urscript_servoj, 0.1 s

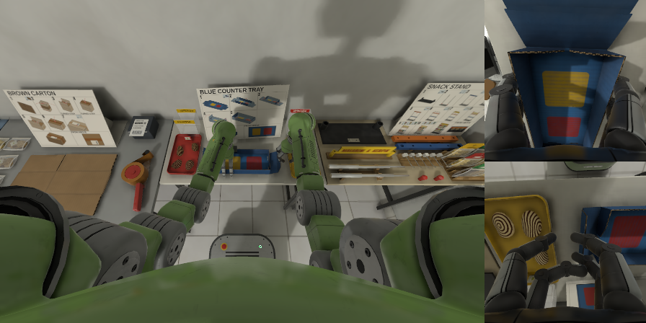R joints 2 -10 63 41 38 -116 -54, 516 -217 80, 0 0 -100, 1 100 0, 21, tips 18 -21 147, 18 16 145, -18 18 146, -18 22 113. L joints -16 14 16 64 39 -115 -126, 525 72 24, -1 0 -100, 100 -1 -1, 126, tips 18 75 146, 18 -74 147, -18 -74 147, -18 73 146. Torso joints 776. Base. Head 0 62. Camera 96 -2 824, 47 0 -88, 0 -100 0
servoj([0.0417, -0.1732, 1.1021, 0.7199, 0.6691, -2.0176, -0.9339]) # right
rq_move(213) # right
set_thumb([0.018, -0.021, 0.147]) # right
set_index([0.018, 0.016, 0.145]) # right
set_middle([-0.018, 0.018, 0.146]) # right
set_ring([-0.018, 0.022, 0.113]) # right
servoj([-0.2712, 0.2471, 0.2752, 1.1157, 0.6742, -2.0154, -2.2056]) # left
rq_move(0) # left
set_thumb([0.018, 0.075, 0.146]) # left
set_index([0.018, -0.074, 0.147]) # left
set_middle([-0.018, -0.074, 0.147]) # left
set_ring([-0.018, 0.073, 0.146]) # left
set_torso([0.776])
set_base([0.000, 0.000, 0.0000])
set_head([0.0009, 1.0791])

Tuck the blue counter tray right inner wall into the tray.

servoj([-0.0472, -0.1791, 1.1168, 0.7052, 0.6682, -2.0147, -0.8460]) # right
rq_move(203) # right
set_thumb([0.018, -0.020, 0.146]) # right
set_index([0.018, 0.021, 0.147]) # right
set_middle([-0.018, 0.022, 0.147]) # right
set_ring([-0.018, 0.023, 0.107]) # right
servoj([-0.2749, 0.2397, 0.2713, 1.1229, 0.6614, -1.9996, -2.2109]) # left
rq_move(16) # left
set_thumb([0.018, 0.070, 0.147]) # left
set_index([0.018, -0.067, 0.149]) # left
set_middle([-0.018, -0.067, 0.150]) # left
set_ring([-0.018, 0.069, 0.149]) # left
set_base([0.000, 0.000, 0.0003])
